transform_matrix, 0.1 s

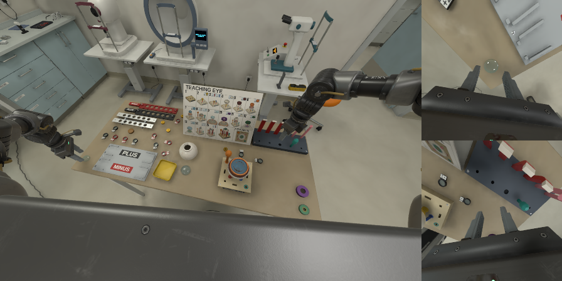R 543 -330 1013, -1 1 -100, 62 -79 -1, 38. L 415 734 900, 0 0 -100, -84 -55 0, 50. Base. Camera 120 5 1580, 54 4 -84, 7 -100 0
right matrix: 0.786 0.618 -0.008 0.543 0.618 -0.786 0.007 -0.330 -0.002 -0.011 -1.000 1.013; gripper: 0.038
left matrix: 0.549 -0.836 -0.002 0.415 -0.836 -0.549 -0.003 0.734 0.001 0.003 -1.000 0.900; gripper: 0.050
base: 0.000 0.000 0.000

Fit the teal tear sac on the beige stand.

right matrix: 0.785 0.619 -0.005 0.562 0.619 -0.785 0.001 -0.392 -0.003 -0.004 -1.000 1.002
left matrix: 0.549 -0.836 -0.002 0.414 -0.836 -0.549 -0.003 0.734 0.001 0.003 -1.000 0.899
